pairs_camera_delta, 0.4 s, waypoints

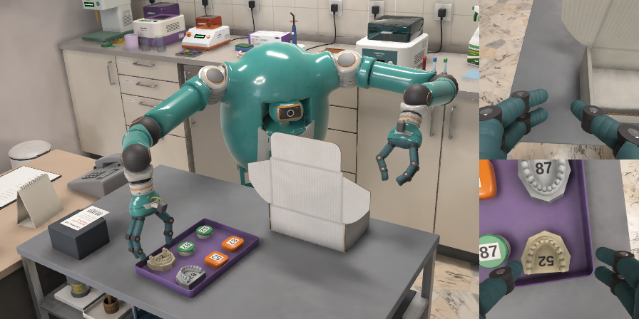R -218 221 1451, 15 96 25, -67 28 -69, 78, tips 0 -48 146, 12 47 147, -12 47 147. L 407 45 1502, -33 92 -19, -83 -19 53, 24, tips 0 21 146, 12 -20 147, -12 -20 147. Base. Camera 853, -7 -91 -41

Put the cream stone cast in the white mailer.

R: position x=+10 y=-6 z=+13 rotation rx=+2.0 ry=+1.5 rz=+0.0 grip=+1 thumb thumb_x=+0 thumb_y=+0 thumb_z=+0 index index_x=+0 index_y=+0 index_z=+0 middle middle_x=+0 middle_y=+0 middle_z=+0 | L: position x=+0 y=+0 z=+0 grip=+1 thumb thumb_x=+0 thumb_y=+0 thumb_z=+0 index index_x=+0 index_y=+1 index_z=+0 middle middle_x=+0 middle_y=+0 middle_z=+0 | base forward=+0 left=+0 turn_left=+0.0
